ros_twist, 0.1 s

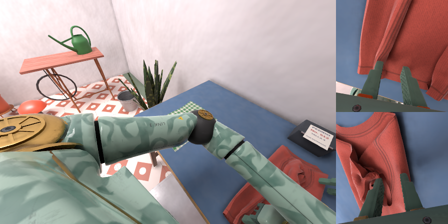R 568 -323 848, 13 43 -89, -23 -86 -45, 27. L 303 -148 838, 4 17 -98, -25 -95 -18, 29. Base. Head 39 46. Camera 161 50 1297, 54 44 -72, 63 -78 0

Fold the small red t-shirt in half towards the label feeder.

right_twist: {linear: {x: -0.006, y: -0.009, z: 0.039}, angular: {x: -0.29, y: 0.08, z: 0.00}}
right_gripper: {position: 0.027}
left_twist: {linear: {x: 0.000, y: -0.011, z: 0.050}, angular: {x: -0.22, y: 0.04, z: 0.00}}
left_gripper: {position: 0.029}
cmd_vel: {linear: {x: 0.000, y: 0.000}, angular: {z: 0.00}}
head: {pan: 0.00, tilt: 0.00}
